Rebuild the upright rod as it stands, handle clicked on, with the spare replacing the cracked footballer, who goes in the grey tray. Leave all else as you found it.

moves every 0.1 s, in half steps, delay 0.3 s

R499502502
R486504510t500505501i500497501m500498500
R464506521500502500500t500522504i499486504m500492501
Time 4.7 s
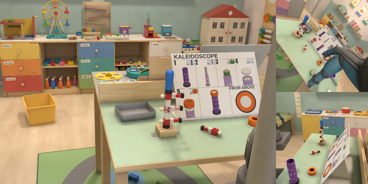C520 R619558468500600500460500592080t513490603i518589604m503590605e576522393

R433508535500506500500t500504501i500496501m500495500
R405510550500508500500t500512501i500494501m500496500
R387510559500510500500t501525498i500487501m500493500
R378512563500510500500t500497499i500504499m500497500
R376512564500510500500t500491498i500509497m500497499
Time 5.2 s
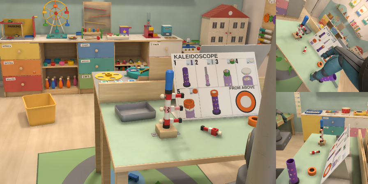C520 R610559473500600500462500593068t513501606i517579607m503584606e574522391

R376512564500508500500t500486499i500512497m500499500
R376514564500508500500t500497499i500500498m500496500
R374514566500508502500t500512500i500499500m500495500
R374512566500510502500t502529497i500487501m500490499
R376512566500510502500t500501500i501504499m500497500
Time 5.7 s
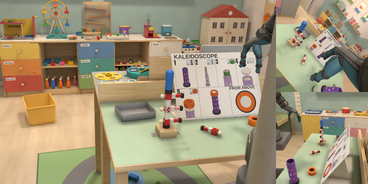C520 R584561486500600500469501595064t513501605i517579607m503578605e571522390

R376512566502510500500t500495499i501500498m500497500
R376514564502510500500i500500497
R374514564502510500500t500498500i500495499m500496500
R374512564500508502500t500510499i500498500
R383512562500508502500t502528495i500487500m500491499
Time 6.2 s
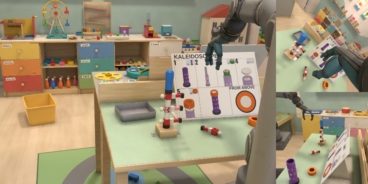C520 R558564499501600500476500597050t513510604i518574606m504571605e572522398

R396510555500508502500t500501500i500497500m500498500
R422508542i500497500
R450506529
R475504516502502500500
R490504509
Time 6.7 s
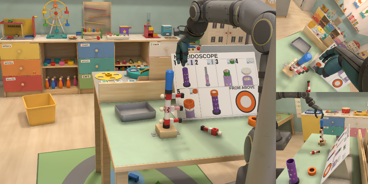C520 R535566510500600499481501598035t513519604i518567606m504566605e572525415

hold
hold
hold
hold
hold
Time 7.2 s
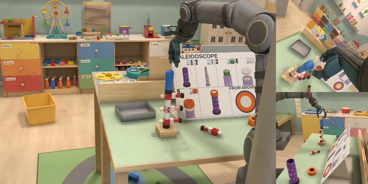C520 R532566512500600500482500598041t513513604i518567606m504567605e571526418

hold
R500504506
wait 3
R497504503
R494518500
R487536499
R481558497
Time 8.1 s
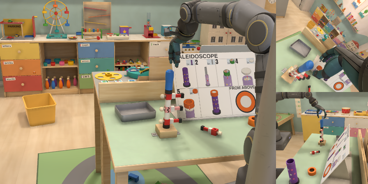C520 R532566512500600500482500598041t513513604i518567606m504567605e571526418

R477570498
R481566499
R488554501t500503500i500497500m500497500
R495536503t500505500i500495500m500495500
R497522503i500494500
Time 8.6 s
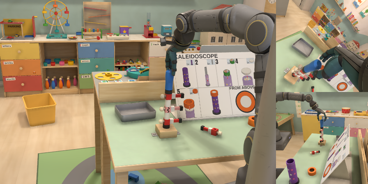C520 R528577511500600500482500598041t513513604i518567606m504567605e570526418

R499512502t500504500i500494500m500495500
Rt500504500i500493500m500495500
Rt500504500i500493500m500495500
R499504504t500499500i500493500m500495500
Ri500498499m500495500
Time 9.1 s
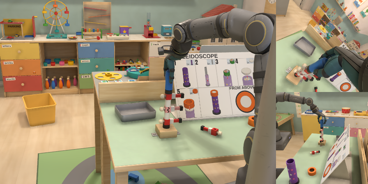C520 R528582511500600500482500598029t513518605i518558606m504560605e570526419

Rm500495500
Rm500495500
Rt500509498i500492498m500498499
R500498502t502524494i499483495m500494497
R500492502t503536486i499475490m500489494
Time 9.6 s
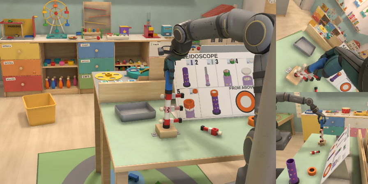C520 R528582512500600501482500598025t513517605i518556605m504554606e570526419

R500484502t504538483i498473488m501487494
R500478502i499472487m501486494
R500474502
Rt504537482
hold
R499502504498500500500
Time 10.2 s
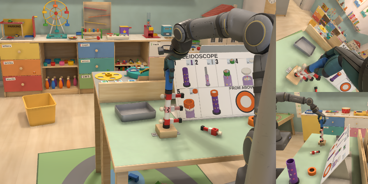C520 R528579511500600501482500598021t512520604i519554606m504553605e570526418

hold
Rt507537482
R499498502t507535484i497475488m500487494
R499480502t507531488i497477490m500488495
R500460500t507528490i497479492m500489496
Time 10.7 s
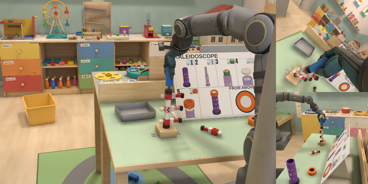C520 R528578511500600500482500598020t511520604i519553605m504554605e570526418

R502460491t506526491i498480492m501491496
R505476478t504525492i499481493m501492497
R508514457t501524492i501481493m501494497
R512548439t500523493
R515584435i499482493m501494498
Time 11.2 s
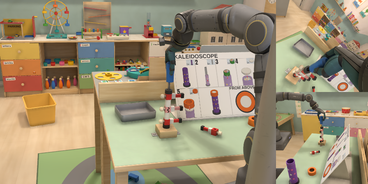C520 R528572510500600500482500598021t516520604i518554606m503552605e570525416

R514606439t500522494
R512622448i499483494
R508628457
R507632461i498484494m500494497
R506634466
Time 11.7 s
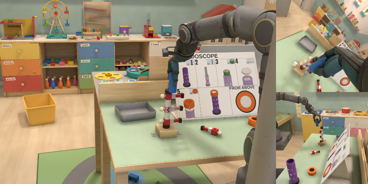C520 R531585498500600500482500598022t514519605i519554606m504553605e570523405

R506634466500500500500
R504632468
R501616477
R499594488
R497564497e498508532
